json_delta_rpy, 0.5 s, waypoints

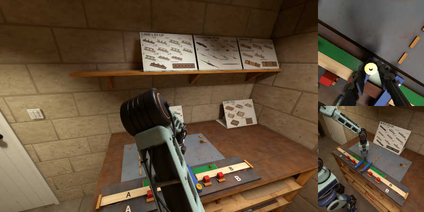R 443 -93 88, 0 0 -100, 73 -68 0, 29. Base. Camera 11 113 690, 90 -21 -39, -23 -97 0

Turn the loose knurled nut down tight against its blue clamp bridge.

{"arm": {"position": {"x": -0.4, "y": -0.8, "z": 0.9}, "rotation": {"roll": -0.6, "pitch": 0.1, "yaw": -63.3}, "grip": 0.12}, "base": {"forward": -0.1, "left": 0.0, "turn_left": 0.0}}
